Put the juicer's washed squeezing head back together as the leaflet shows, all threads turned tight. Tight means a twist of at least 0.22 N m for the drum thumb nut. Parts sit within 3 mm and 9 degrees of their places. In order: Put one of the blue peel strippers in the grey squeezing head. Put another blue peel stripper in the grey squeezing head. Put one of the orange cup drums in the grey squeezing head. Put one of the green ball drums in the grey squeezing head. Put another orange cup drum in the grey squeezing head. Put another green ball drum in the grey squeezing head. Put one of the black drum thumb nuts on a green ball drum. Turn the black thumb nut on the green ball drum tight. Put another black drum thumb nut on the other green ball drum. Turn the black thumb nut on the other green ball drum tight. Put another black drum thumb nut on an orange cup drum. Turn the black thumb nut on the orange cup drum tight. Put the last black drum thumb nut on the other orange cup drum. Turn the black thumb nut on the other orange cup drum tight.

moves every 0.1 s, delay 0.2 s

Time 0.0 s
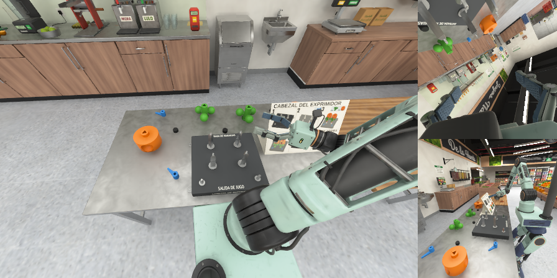C553 R552599348413507549451471418138e584517284

hold
R496502508501500494500
R489505521502500486500
R481508533503499477500
R476510541505498470500
R472511544506496467500
R470512542506494466460
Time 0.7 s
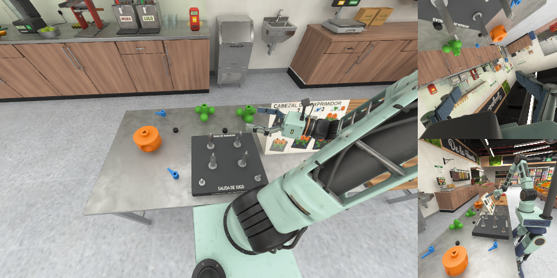C553 R545603361418531548447491416138e571510286

R469512540507491466460
R468512538508489467460
R466512538508486469460
R465512537508484470460
R463512536508481472460
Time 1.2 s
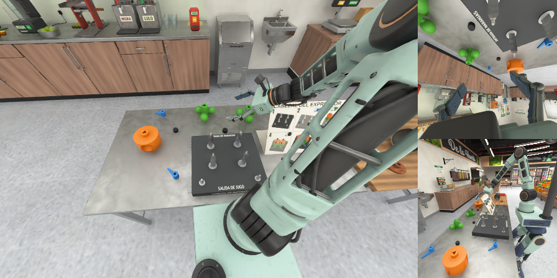C553 R529609382440569541472530409102e553504289

R460512535509479474466
R459513534509477476500
R457514532509475477500
R457515531510474479500
R455515529510473481500
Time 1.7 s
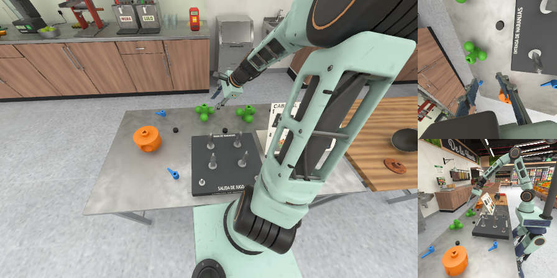C553 R507616401462587533528545415054e543509304

R453516528510472483500
R452517526510471484500
R451518524511471485500
R450518523512471486500
R450519521513472488500
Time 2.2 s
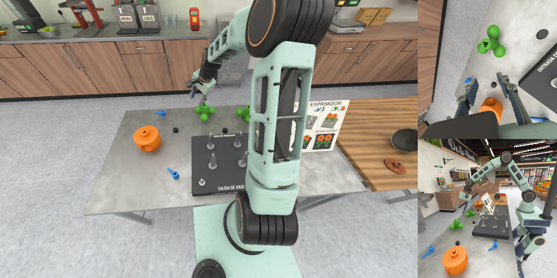C553 R481624416473591533579540453054e529519321

R449520519513473488500e475524521
R449521516514474489500e473525518
R448522514514474489500
R449524512514476490500
R449526510514478490500
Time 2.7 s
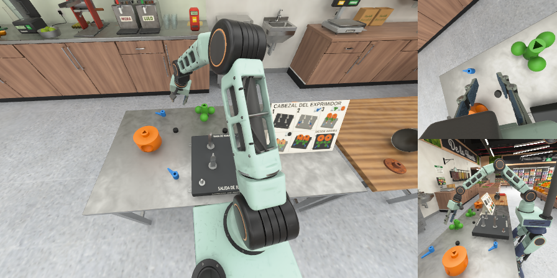C553 R453634426474587541597525507054e513532332

R452531507514480491500
R456535505514482492500
R469534503511486494500
R482530501508491496500
R495519500505495498500
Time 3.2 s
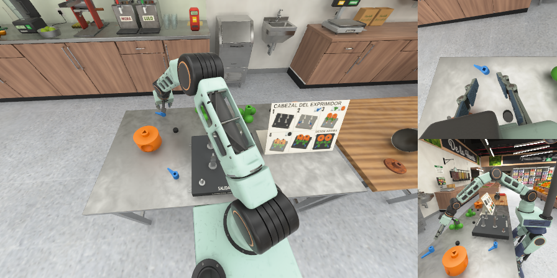C553 R429650429471581551589504545054e495548335

R499509499502498499500
hold
hold
hold
hold
hold
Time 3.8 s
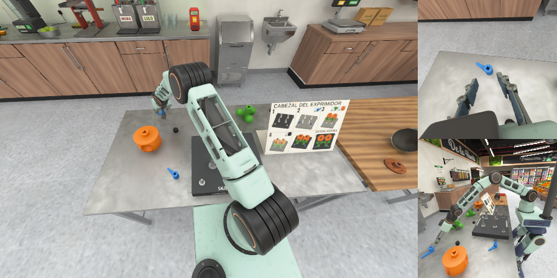C553 R427655429470579553587500549054e492550334

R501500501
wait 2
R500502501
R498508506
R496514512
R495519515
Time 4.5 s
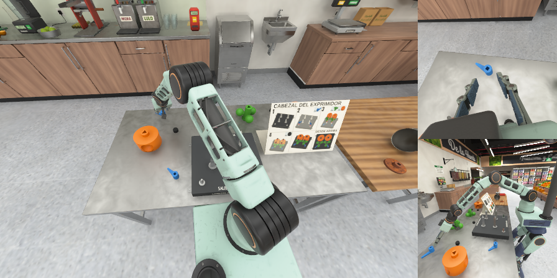C553 R427655430470579553587500549054e492552336

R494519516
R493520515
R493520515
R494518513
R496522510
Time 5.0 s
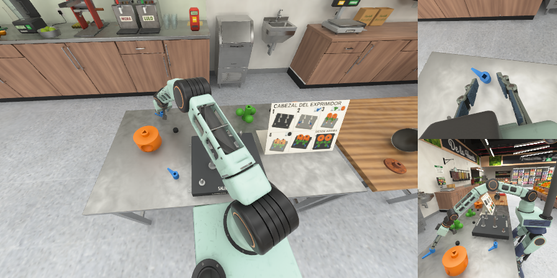C553 R423665438470579553587501549054e490568341

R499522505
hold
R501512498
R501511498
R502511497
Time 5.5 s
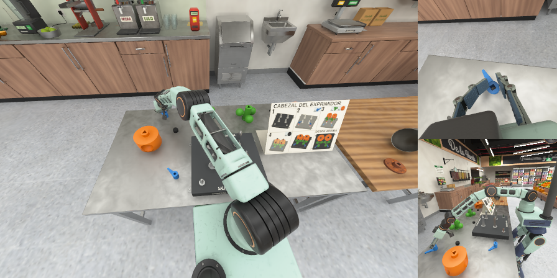C553 R421668443469578554587501549048e490575343

R505511490
R509511484500500499500
R508510487
hold
hold
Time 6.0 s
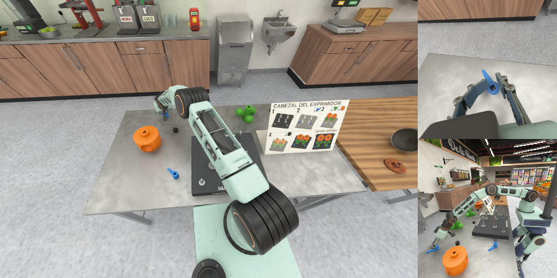C553 R423669439469578555587500549048e489569341

R507509494
R512509490
R512509489500500500500
R509508491
R507508494
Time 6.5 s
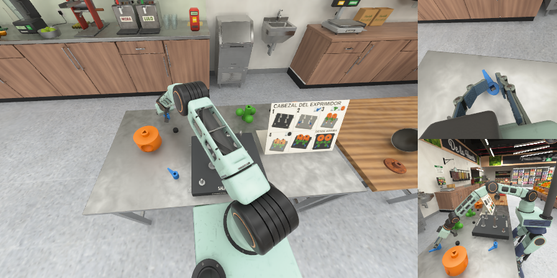C553 R426669437469578555587500549047e489564340

hold
hold
R508508494
R513508490
R513507488500500500500
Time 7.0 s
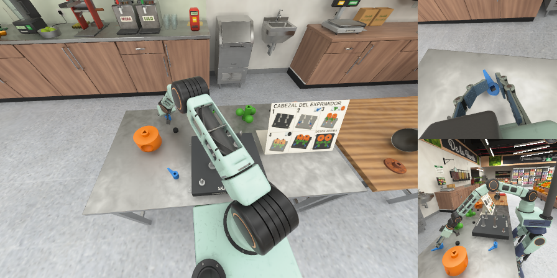C553 R428669435468577555587501549047e490562339

R510507490
R506507493
hold
hold
R508507491499503499500
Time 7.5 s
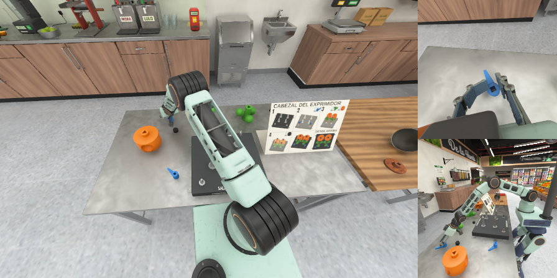C553 R433669431468576556587501549047e489557337

R514507486500507499500
R513507486500507499500
R509506491500506499500
R507506496
R503506498499502500500
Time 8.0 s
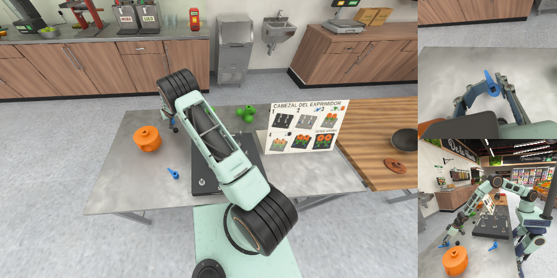C553 R437669427473576559591500542047e481554330

hold
hold
R507506492500502499500
R512506486500503499500
R512506485500503499500
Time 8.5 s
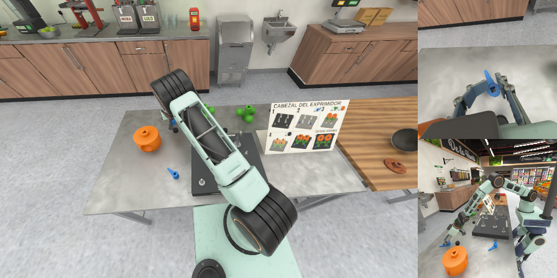C553 R437669426474576559592501539046e480553328

R511505489500504500500
R507505493
hold
hold
R508506490499503499500
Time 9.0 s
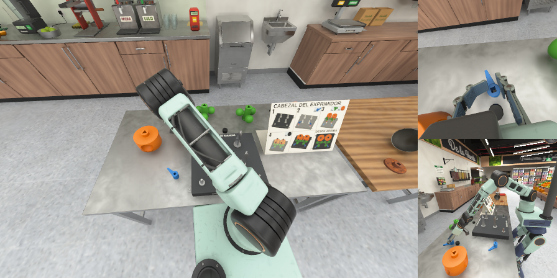C553 R442669421477575561594501535046e476551323

R513506483499506499500
R511505483500507500500
R508505489500507500500
R506505494
R503505497500502499500
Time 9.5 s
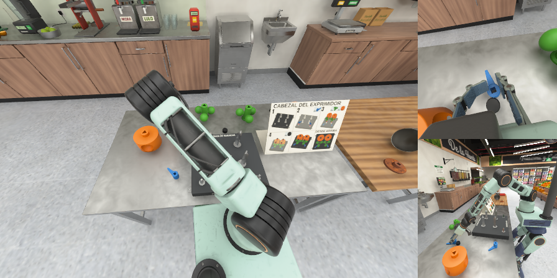C553 R445670416481575563596501528046e470550316

hold
hold
R506499494
R509494490
R512489491500500500500
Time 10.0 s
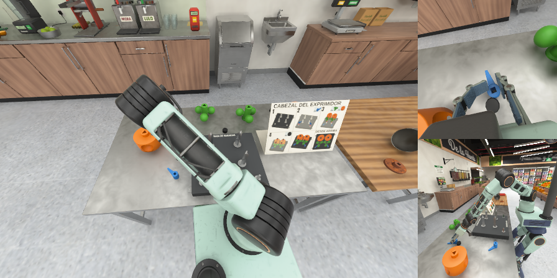C553 R446670415483575564597500525046e469550314

R514488493
R515488494499501500500
R513489494498503500500
R507493496
hold
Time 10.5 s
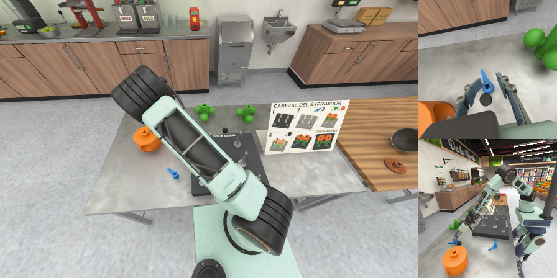C553 R453664410484576563597500524052e472542311

hold
R499496498498503500508
R498492496496507500500
R497492493494511500500
R495495491494513500500
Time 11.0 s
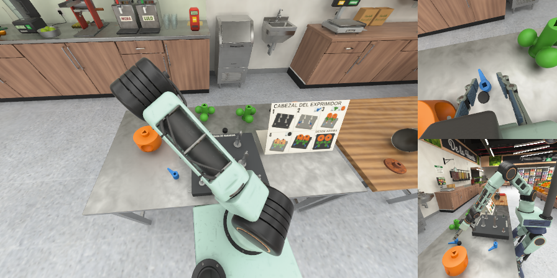C553 R454662409487578562598501520059e473540310

R495496490494514500500
R495497490494514500500
R495497490494513499500
R495498490495513499500
R495498491497511499500
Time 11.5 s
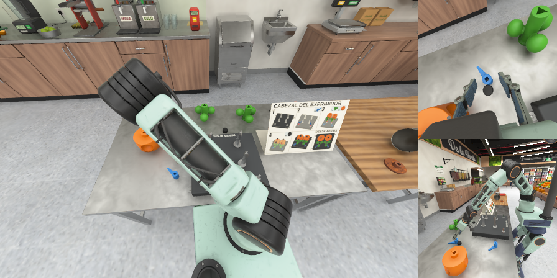C553 R452659404501584554600502495062e469540305

R496499493498507499500
R498500496
R500500499499501500500
R500500500
hold
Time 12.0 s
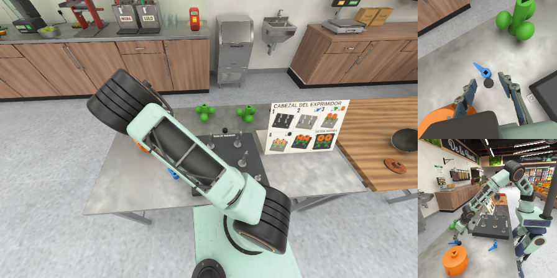C553 R450658400509587549598500481062e467542303

hold
hold
R501507504500496500492
R502514508500492500500
R502517510500490500500
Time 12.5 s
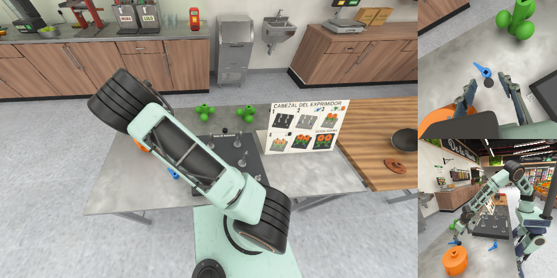C553 R450659401508587549599500483060e467542304

R501518511500491500500
R501519511500495500500
R501519511500498500500
R500512506
hold
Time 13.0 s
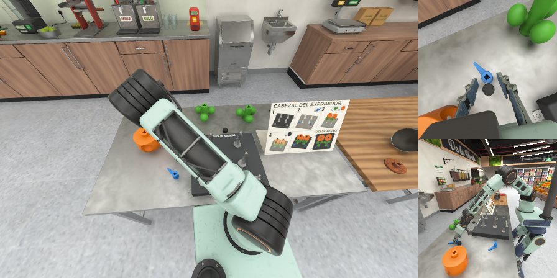C553 R450669407503587549600499495054e469548312

hold
hold
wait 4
R499499500
hold
R500500500
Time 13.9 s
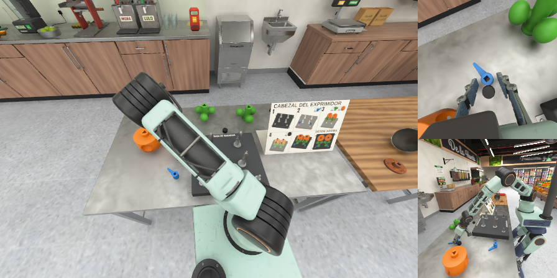C553 R450670407503587549600500495054e469548313

hold
R500500500500500500460
R500500500500500500460
R500500500500500500460
R500500500500500500460
hold
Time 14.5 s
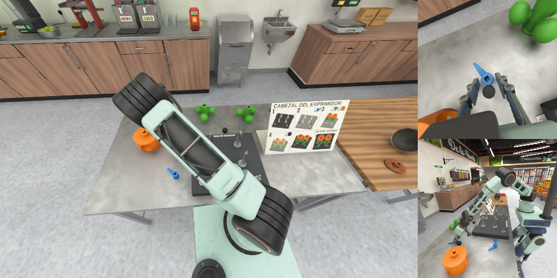C553 R450670407503587550600500495034e469548313

hold
hold
hold
hold
hold
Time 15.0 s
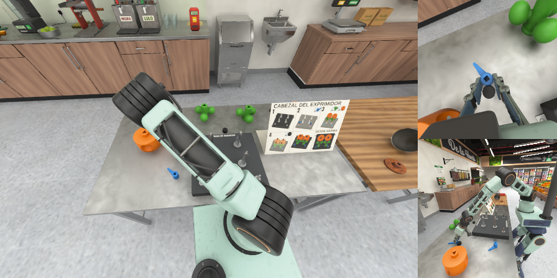C553 R450670407503587550600500495030e469548313

R500486500
R500471500
R500458500
R500453500
R500448501
R500449500
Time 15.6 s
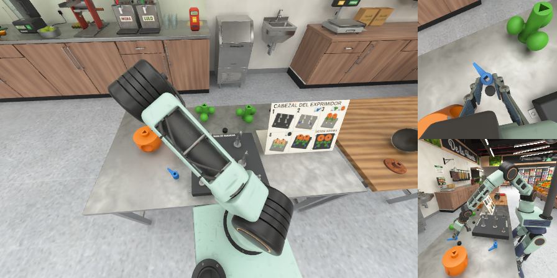C553 R450654407502587550600500495030e474538309

R500454500
R500463500
R499479501
R500493501
hold
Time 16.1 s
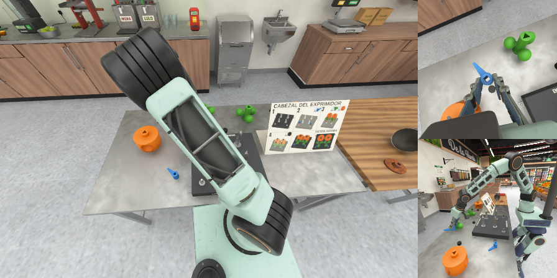C553 R450632407503587549600500495030e480527304

R500501500
hold
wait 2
R500501500
hold
hold
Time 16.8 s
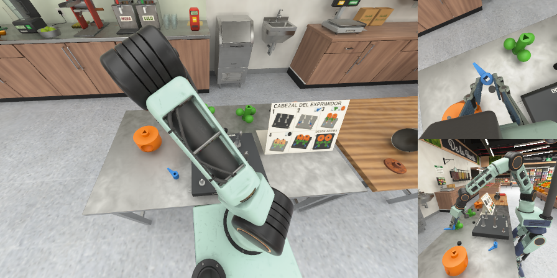C553 R450633407503587549600500495030e480528304

hold
B498501500
B491506500
B482512500
B473518500
B464523500
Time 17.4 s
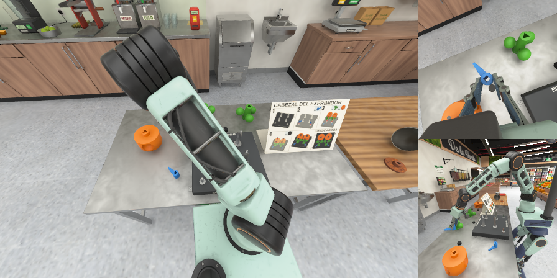C553 R450633407503587549600500495030e480528304

B457528500
B452531500
B449533500
B447535500
B447535500
